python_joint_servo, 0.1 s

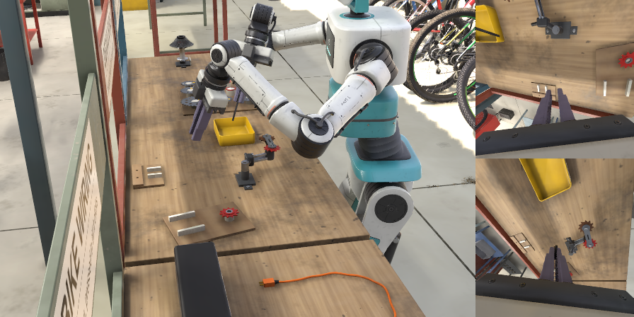R joints 76 11 -59 111 -112 99 16, 419 69 203, 27 37 -89, -93 33 -15, 4. L joints 58 51 -33 105 -108 100 -120, 531 277 178, 36 -21 -91, -32 89 -33, 16. Torso joints 381. Base. Camera 346 1775 799, 4 -91 -42, -100 -4 -2
right.servo_j([1.325, 0.195, -1.031, 1.939, -1.953, 1.736, 0.287])
right.gripper.move(0.004)
left.servo_j([1.007, 0.889, -0.571, 1.827, -1.883, 1.738, -2.090])
left.gripper.move(0.016)
torso.move(0.381)
base.move(0.000, 0.000, 0.000)

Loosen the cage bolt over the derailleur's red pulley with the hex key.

right.servo_j([1.456, 0.122, -1.147, 1.871, -1.852, 1.732, 0.802])
right.gripper.move(0.000)
left.servo_j([1.065, 0.938, -0.659, 1.762, -1.972, 1.776, -2.416])
torso.move(0.382)
